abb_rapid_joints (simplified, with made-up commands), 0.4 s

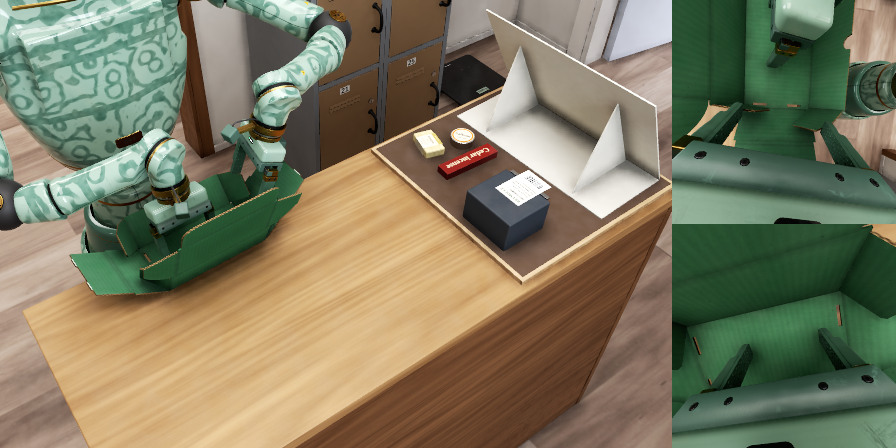R joints 57 13 -68 100 80 -123 111, 462 -16 17, 27 1 -96, 5 -100 0, 92. L joints 66 44 -65 110 114 -99 -6, 436 131 86, -4 -37 -93, -99 12 -1, 109. Torso joints 349. Base. Camera 1378 -310 1052, -57 39 -72, 57 82 0
T_ROB_R: MoveAbsJ [57.0,13.0,-68.2,99.6,80.4,-123.0,110.8], v10, fine, tool0;
T_ROB_R: g_MoveTo 92.4;
T_ROB_L: MoveAbsJ [66.4,43.7,-64.8,109.8,114.1,-99.4,-6.4], v10, fine, tool0;
T_ROB_L: g_MoveTo 109.5;
Set_torso [348.7];
Set_base [0.0,0.0,0.0];

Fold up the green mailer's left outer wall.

T_ROB_R: MoveAbsJ [57.2,13.3,-67.8,100.0,81.7,-123.1,111.0], v10, fine, tool0;
T_ROB_R: g_MoveTo 92.7;
T_ROB_L: MoveAbsJ [66.4,41.5,-65.9,109.2,109.5,-96.5,2.0], v50, fine, tool0;
T_ROB_L: g_MoveTo 83.8;
Set_torso [347.6];
Set_base [-0.1,0.0,0.0];
